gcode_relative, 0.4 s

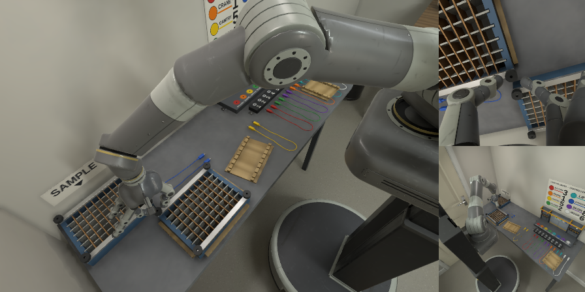R 562 467 889, 0 1 -100, 41 91 0, 32, tips 0 -29 176, 30 123 158, 0 27 178, -30 125 157. Base. Camera 165 565 1556, 43 -47 -77, -79 -61 -7

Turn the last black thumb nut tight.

G91 G1 X-0.8 Y-0.8 Z0.8 A0.0 B-0.1 C48.9 S32.4
